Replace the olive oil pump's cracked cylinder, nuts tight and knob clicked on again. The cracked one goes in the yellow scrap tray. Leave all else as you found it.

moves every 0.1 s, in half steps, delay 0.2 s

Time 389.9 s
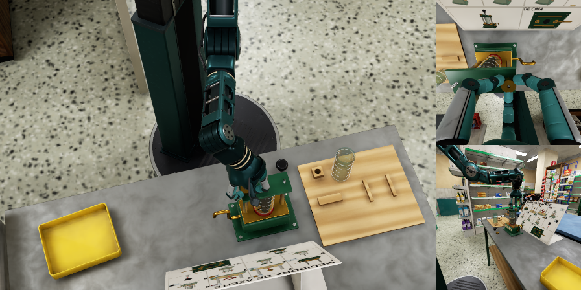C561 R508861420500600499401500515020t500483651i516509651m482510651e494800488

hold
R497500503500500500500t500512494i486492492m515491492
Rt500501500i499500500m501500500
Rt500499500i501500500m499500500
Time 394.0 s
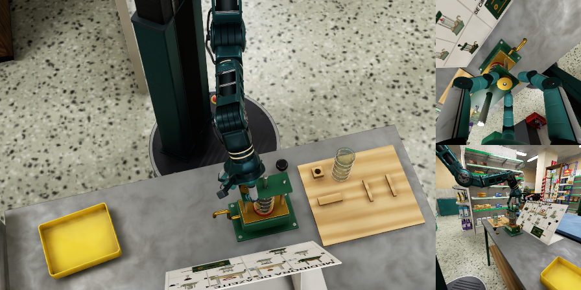C561 R507861422500600501464499593046t500471652i525514652m469518654e499811503

Rt500509497i490494496m514492494
Rt500515495i484491493m521488491
Rt500518493i483490492m525486489
Ri489494495
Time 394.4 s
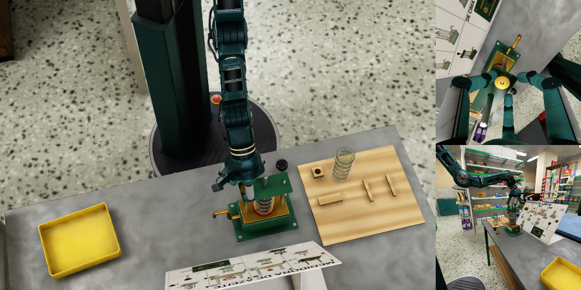C561 R507861423499600501475499597046t500468653i522513651m468518654e499812504

Rt500516494i496498498m524486490
Ri498499499
R512500473t500523490i489494493m533481483
R516498463t500528487i484491488m538478478
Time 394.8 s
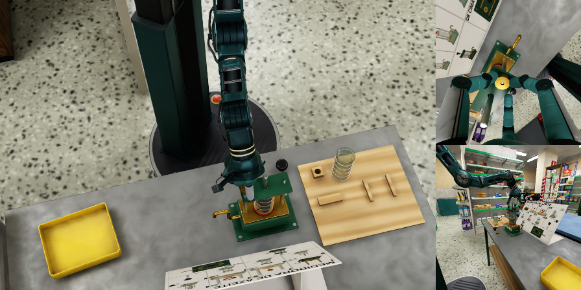C561 R507861423499600502474498597036t500470652i510506646m468518654e499811503

R518498460i484491489m539478478
R518498460494506497500
R517498461494476497500
R517498461494432497500
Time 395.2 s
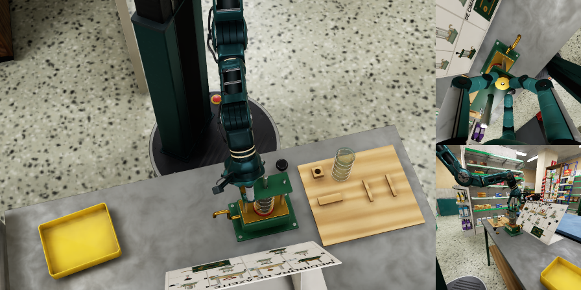C561 R507861423499600503473496596034t500471651i509505646m468519654e499810501

R514498467494402497500
R513496474493392496500
R511494480493390496500t500517491i478487485
R509494481494388495500
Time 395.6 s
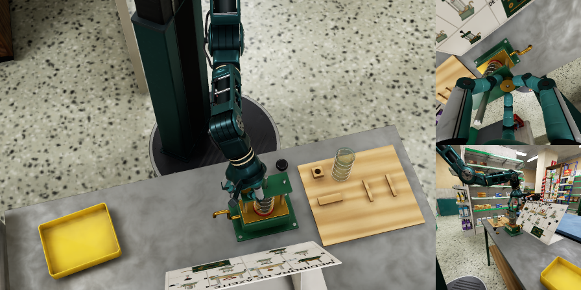C561 R508862420498600503428496570030t500481649i515509649m472516653e497807497

R509494481496418496500t500515492m532482481
R509494481496462496500
R504494481494488497500i475485483
Rt500508496m534481479
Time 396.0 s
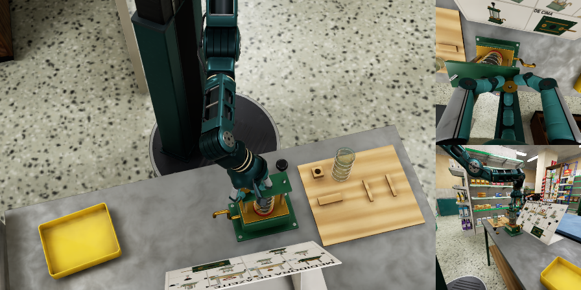C561 R509862420499600502401499513027t500485647i517510649m474515653e494798486

R500502497500500500500i475486483
Rm535481479
Rm534482479
Ri474486483m534482479
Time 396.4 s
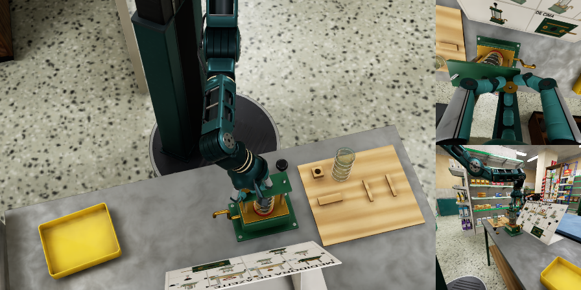C561 R509862420499600503401499513026t500486647i516509649m473515653e494798486

Ri474486483m535482479
R500500500500500500500i474487483m535483479
Ri474487483m535483479
Ri474487483m535483479
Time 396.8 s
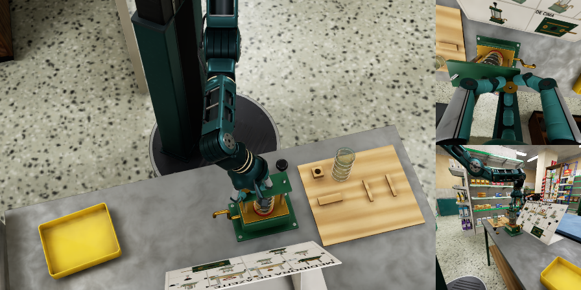C561 R509862420499600504401499513026t500486647i516509649m473515653e494798486

Ri474487483m535483479
R500500500500500500500i474487483m535484479
Ri474487482m535484478
Rt500508496i474487482m536484478
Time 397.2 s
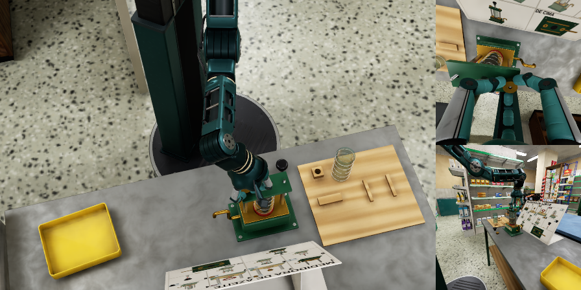C561 R509862420499600504401498514026t500486647i516509649m473515653e494797485

Ri474488482m536484478
Rt500506497i481491489m526488487
Rt500502499i494497497m508497497
Rt500499500i500500501m499500500
Rt500499500i501500500m499501500
hold
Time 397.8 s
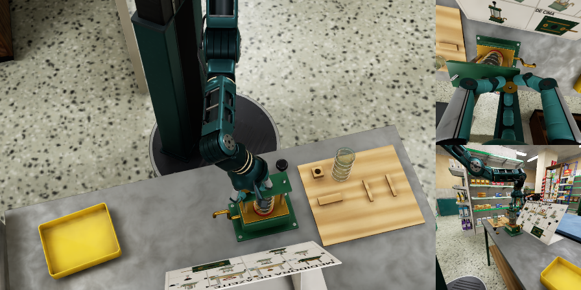C561 R509862420499600505401498514027t500485647i517510649m473516653e494797485

hold
Rm501500500
Rm502499500
Rt500496500i503502500m499501500
Rt500495500
Ri503502500
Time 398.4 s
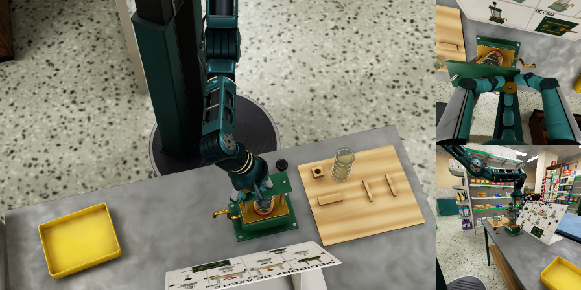C561 R509862420499600504401498513030t500484647i518511649m473516653e494797485

Rt500494502i504502501
Rt500492503i505503502m500500499
Rt500492504i505503503
R499496499500502500500t500494503m501499500
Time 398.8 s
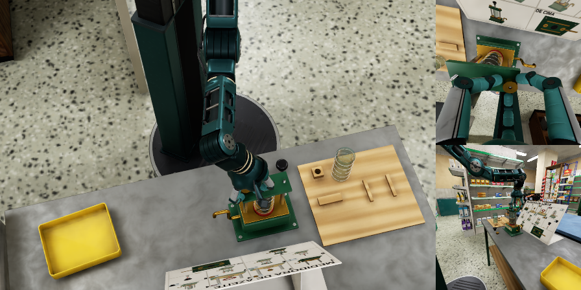C561 R509862420499600504401498514038t500477648i522513650m471517653e494797485

R498490496497504500500i504503502
R497486492496506499500i504502501
R497486492496506499500t500499500i502501500
R497488494497508500500t500498500
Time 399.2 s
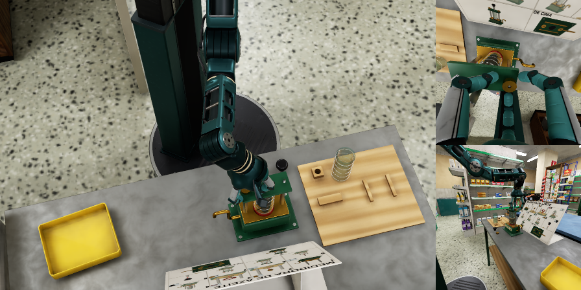C561 R509860419499600503401499516046t500470652i527515652m472516653e494798486

R497488500497508500500
R497488503497506500500
R497492503497504500500
hold
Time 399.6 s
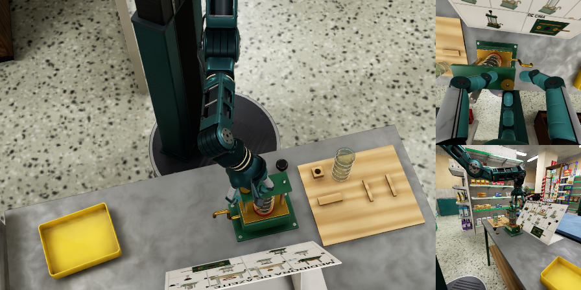C561 R508858418500600501402500521047t500468652i528516652m472516653e494799487

hold
R501500499500502500500
R501500501500516500500
R500502503500530500500
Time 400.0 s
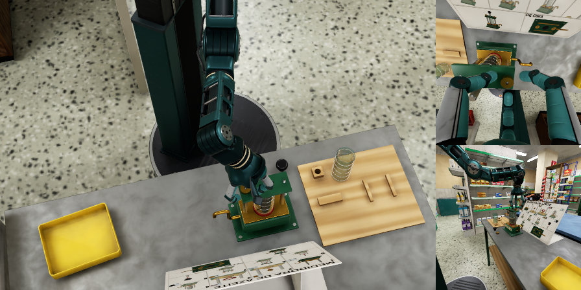C561 R508857418500600500403500522047t500468652i528516652m472516653e494800488

R500504506500536500500
R500504506500538500500
R500504506500538500500
R500504503500538500500
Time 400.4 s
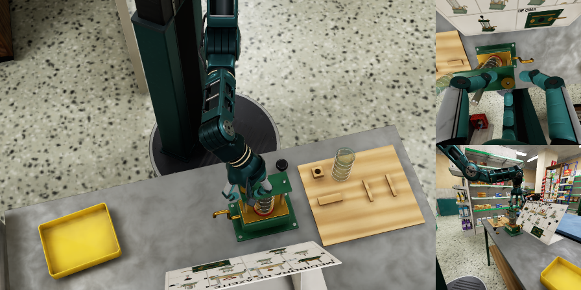C561 R508858419500600500411500545047t500468652i528516652m472516653e495804493

R500504503500538500500
R500502503500538500500m501499499
R502504504500538500500m500500499
R500504503499538501500t500501500i499499500m501500499
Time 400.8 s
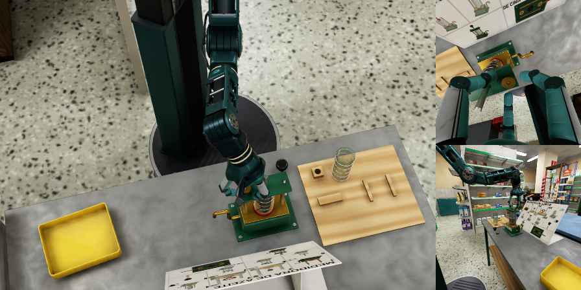C561 R508858420500600500424500566047t500468652i528516652m472516653e496807496

R500506503499538501500t500503499i496497499m505497498
R501504501500538500500t500501500i499499500m501499500
R501506501500538500500t500502499i497498499m503498499
R499506501500538500500t500506499i492496498m507496498
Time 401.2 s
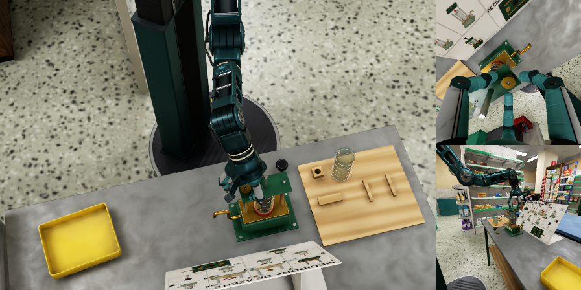C561 R508859420500600500446500584043t500470652i526515652m475514651e497809500

R500506500499538501500t500499501i500500501m499500501
R500504500499534501500t500503500i495497499m505497499
R500504500500522500500t500498501i504502502m496502502
hold
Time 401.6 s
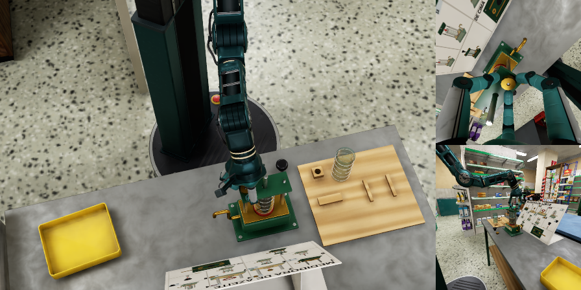C561 R508860420500600500471500596036t500472652i522513651m478513651e499811502

hold
hold
Rt500504500i496498500m504498500
R501498501
Rt500504500
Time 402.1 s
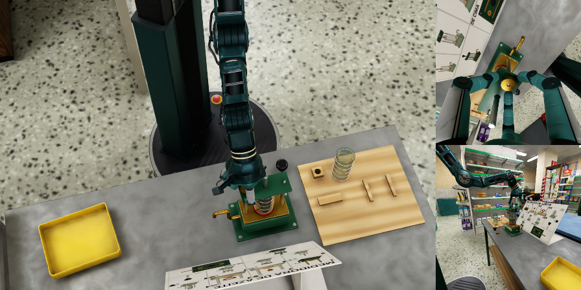C561 R508861420500600500477500597040t500471652i525514653m476514652e499811503

Rt500506498i492495497m508496497
Rt500501500i499500500m501500500
Rt500505498i492495497m507496497
Rt500510496i486492493m514492493
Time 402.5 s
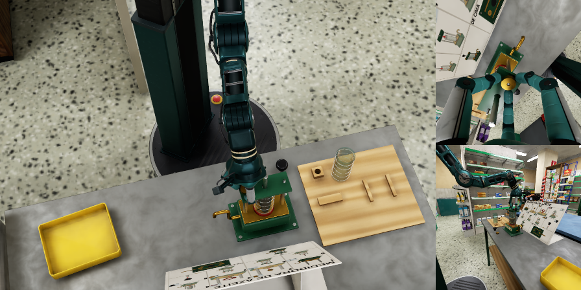C561 R508860420500600500477500597030t500477652i520511652m480511652e500811503

Rt500519491i476486485m524486485
Rt500522488i471484479m528484480
hold
R500500500500476500500t500520489
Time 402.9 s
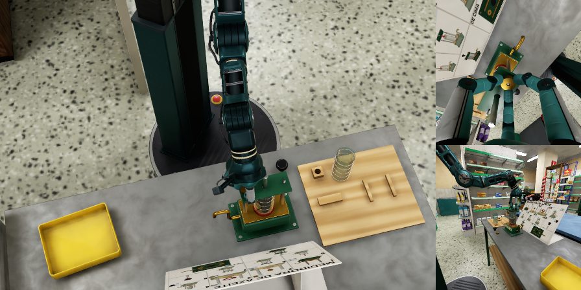C561 R508861420500600500477500597021t500481650i516509651m484509650e500811503

R500500500500432500500m527485481
R499498501500398500500
R499500499500388500500
R499500499500386500500
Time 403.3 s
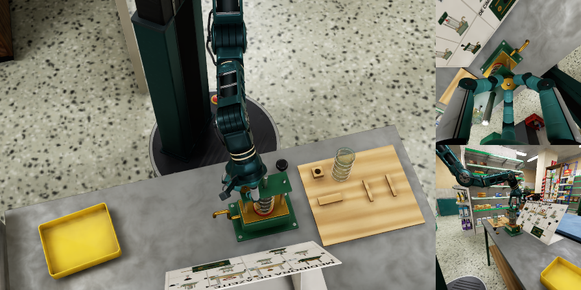C561 R508861420500600500448500585020t500481650i516509651m485509650e498810502

R499498499500386500500
R500498500501410499500
R501498499501454499500
R501498499501486499500
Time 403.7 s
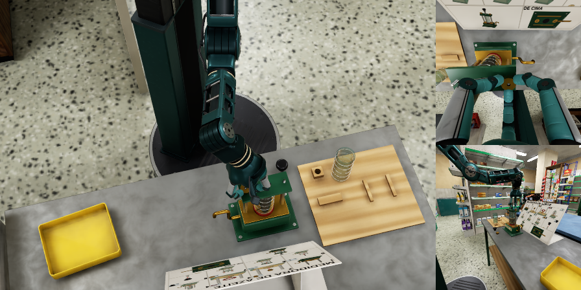C561 R508861421499600500401499516020t500482650i516509651m485509650e494801489

hold
hold
Rt500510495i484491491m515492492
Rt500500499i499500500m501500500
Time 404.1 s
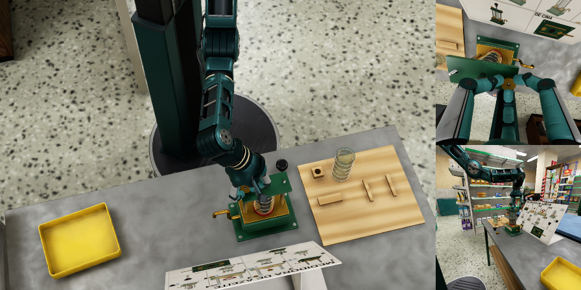C561 R508861421500600500400500510020t500482650i516509651m485509650e494800488

Rt500499500i501500500m499500500
Rt500499500i501501500m499501500
Rt500498500i501501499m499500499
Rt500498500i502501500m499501500
Rt500498500m499501499
Rt500499500
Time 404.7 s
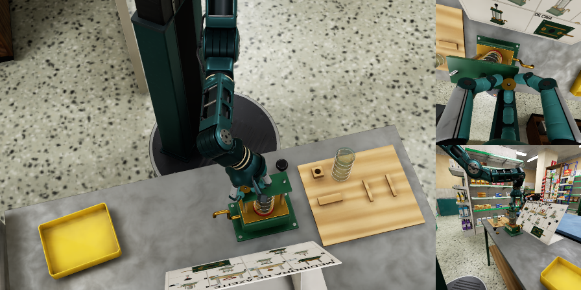C561 R508860420500600500400500510026t500480650i519511651m482511651e494800488

Rt500497502m499501501
R497500500500502500500t500502500i495497498m505497499
R497500500500526500500t500508498i488493495m512493496
R500500500500568500500t500499501i501501501m498501501
R501500501499600501500t500502499i497498499m504498498
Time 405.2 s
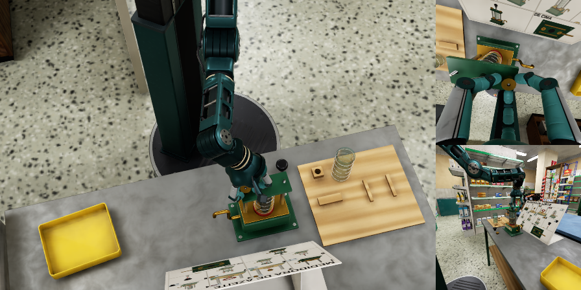C561 R508861420500600500401500517024t500479651i517510650m482510651e494801489

R501500501499612501500t500506497i491495496m510494495
R501500501500614500500t500509496i489494494m512493494
R503500500500614500500i489494495m510494496
R503500500499588501500t500510496i486492493m513493494
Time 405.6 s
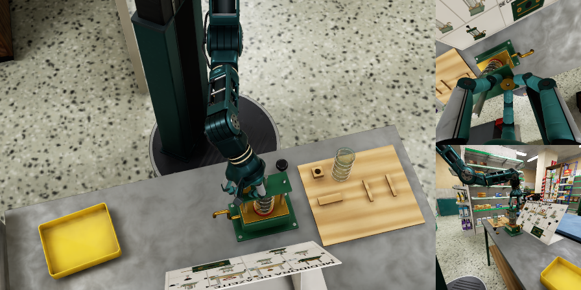C561 R508861420500600501432499574023t500480650i517510651m483510650e496808498

R503498500497544500500t500510496i485491492m514492493
Rm515492492
Rt500510496
R501500499501476501500
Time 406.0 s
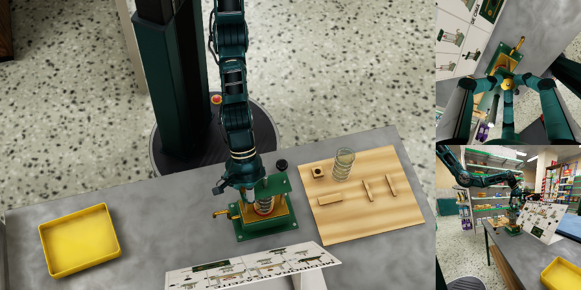C561 R508860420501600500477500597022t500481650i516509650m484509650e499811503

R503500500501432501500
R501500501501398501500t500507497i488493494m512493494
R501500501500386500500t500509496i486492493m514492493
R500500500499386499500t500510496i485491492m515492492
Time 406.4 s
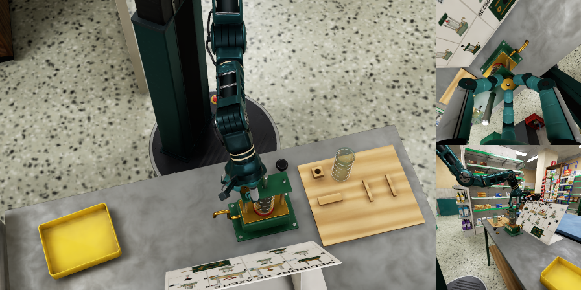C561 R508861420500600500448499585021t500481651i516509650m484509650e498810501

R500500500500386497500
R501500501501410499500t500505498i492496496m508496496
Rt500499500i501500500m501500500
R501500501500514500500m501500500
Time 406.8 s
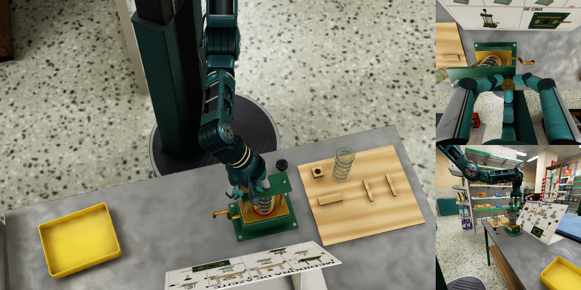C561 R508860420500600500402500521021t500481651i516509651m484510650e494803491

R501500501500566500500m501500500
R501500501500600500500t500501500
R501500501499614501500
R500500500499616501500i498499499
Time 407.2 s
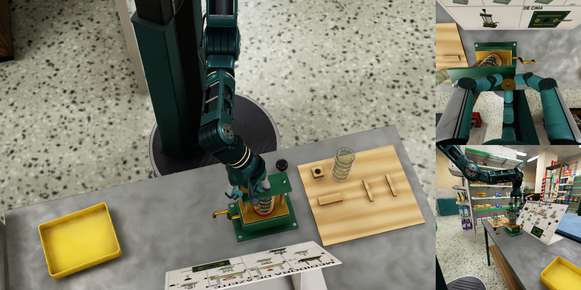C561 R508860420500600501408500540025t500479651i518510651m482510651e494803491

R500500497499614501500t500502499
R500500497497588500500t500497501i503501501m501499501
R499498499497544500500t500503499i496498499m504498499
Rt500508497i489494495m511494495
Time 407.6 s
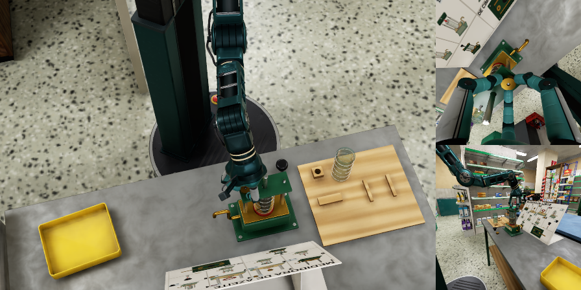C561 R508861420500600501466499594025t500479651i518510651m483510651e498810501

R500500500500502500500t500510496i487493494m512493493
R500500500500476500500t500507498i491495496m510494495
R501500501501432501500t500507497i490495495m511494494
R500500500500400500500
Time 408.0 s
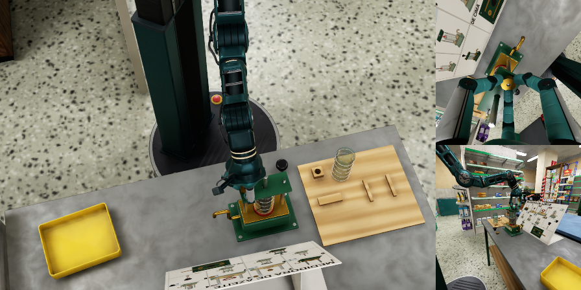C561 R508861420500600500471500596022t500481651i517510651m484509651e499811502

R500500500500388500500t500508496i489494495m511493494
R500500500499386499500t500509496i487493494m513492493
R500500500500384500500t500511496i486492493m515491492
R500498500501410499500t500505498i493496497m508495496
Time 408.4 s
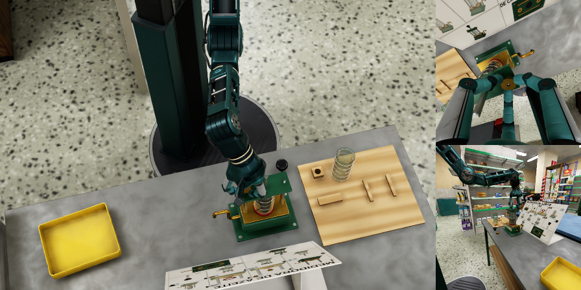C561 R508861420499600500418499558022t500481651i517510651m484509651e496808497

R500498500501458499500t500499500i501500500m500500501
R500500500500514500500m499500500
R500500500500566500500
R499500501500600500500
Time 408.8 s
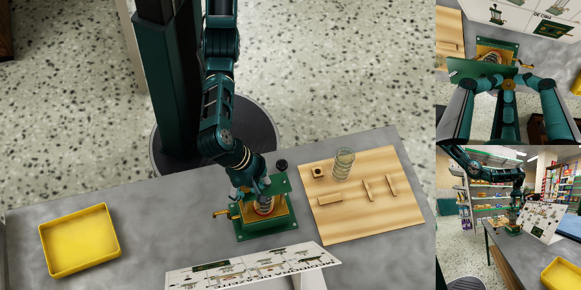C561 R508860420500600500401500512024t500480651i518510651m483510652e494800488

R501500501500612500500
R501500501499614501500
R500500500499614501500
R501500499497590500500t500497501i503502501m502499501
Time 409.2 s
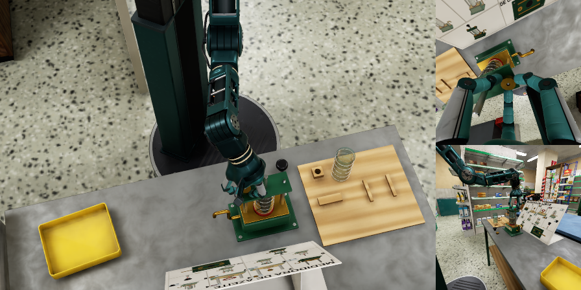C561 R508860420500600501440499580025t500479651i518511651m482510651e497809500

R501498499497544500500t500503499i496498498m505497498
Rt500508497i489493495m512493494
R500500500501502501500t500514494i482490491m518490490
R499500499501478501500t500509496i487493494m514492492
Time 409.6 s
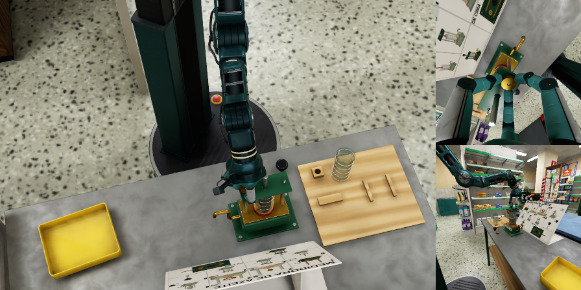C561 R508860420500600500476500597023t500480651i517510651m483510652e499811503

R500500500500432500500t500506498i491495496m511494495
R499500501500398500500t500506497i489494495m511493494
R499500499500386500500t500508497i487493494m513492493
R499500499501386499500t500510496i486492493m515491492
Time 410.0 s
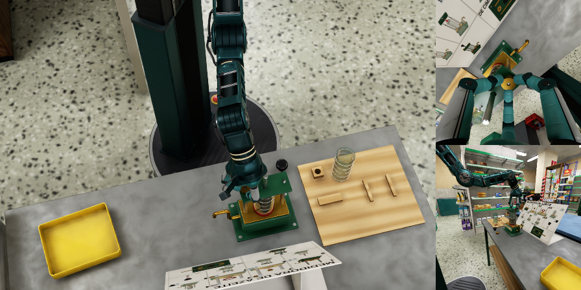C561 R508860420499600500440499580022t500481651i517510651m484509651e497809500

R499500499500386497500t500511495i485492492m516491491
R500500497500410497500t500505498i492496497m508495496
R501498499501454499500t500499500i500500501m500500501
R501500499500512500500i501500500m499500500
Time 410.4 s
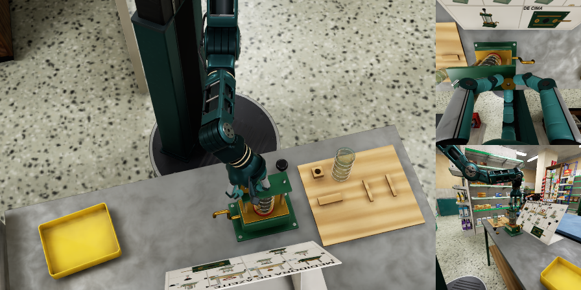C561 R508860420499600500402500522021t500481651i517510650m484509651e494803492

R501500499500566500500
R500502500500600500500
R499500501500612500500
R500500503500614500500
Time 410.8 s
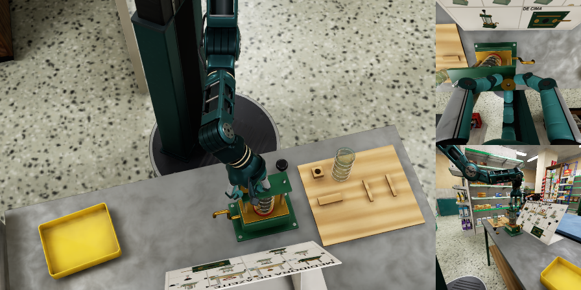C561 R508860420499600500413499550025t500479651i518510651m482511652e495806495

R501500501500614500500m502499499
R501500499497588500500t500497502i499499502m499501501
R501500499497544500500t500498501i502501501m499500500
Rt500504499i495497498m506496497
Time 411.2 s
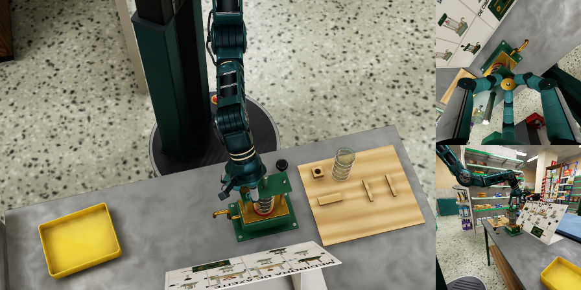C561 R508860420500600500471500596026t500478651i518510651m482510652e499811502

R501502501501502501500t500511495i488493493m514492493
R501500501501476501500t500514493i483490490m518490490
R501500501500432500500t500509496i487492493m514492493
R499500501501398499500t500506498i490494495m511494495
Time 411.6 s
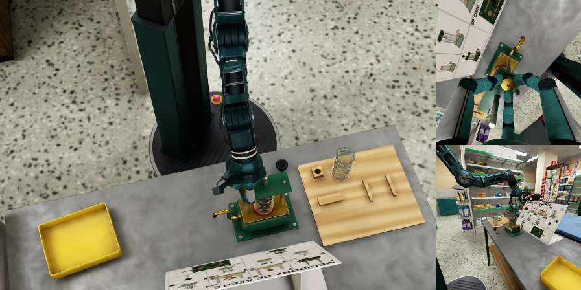C561 R508860420500600500471500596022t500481651i517510651m484509651e499811502

R499498501501388499500i489494495m512493495
R499500501500386500500t500508496i487493493m514492493
R500500500500386500500t500510495i486492492m515491491
R500498500500410497500i485491492m516491491
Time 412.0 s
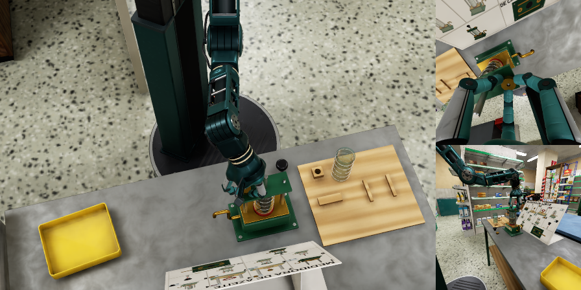C561 R508860420499600500418499558022t500481651i517510651m484509651e496808497

R500498500500454497500
hold
Rm517491491
hold
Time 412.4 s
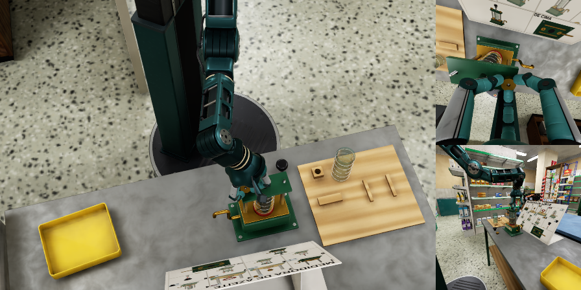C561 R508860420500600500400500510021t500481650i517510651m484509651e494800488

Rt500505498i492496496m509495496
R499500501500502500500t500499500i499500500m501500500
R499500501500526500500i501500500m499500500
R499500501501568501500
R500500503501600501500
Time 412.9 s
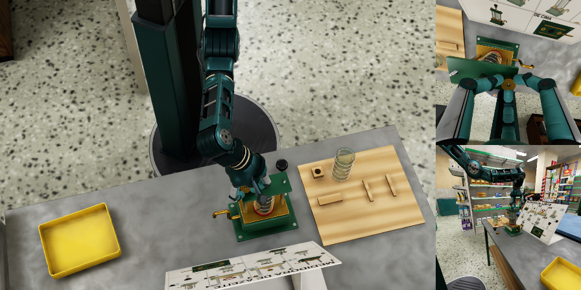C561 R508860420500600500401500512024t500480651i517510651m483510652e494801489

R501500501499610501500
R500500500497614500500
R500500500497614500500t500502499
R500500500499588499500t500497501i502501501m500500501
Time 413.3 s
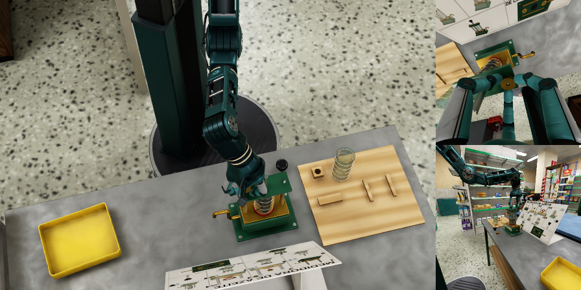C561 R508860420499600501432499573025t500479651i518510651m482510652e497809500

R501500499500544500500t500503500i495497499m506497498
Rt500508497i488493495m513493494
Rt500513494i483490491m518489490
R500500500500476500500t500507497i490494495m512493494
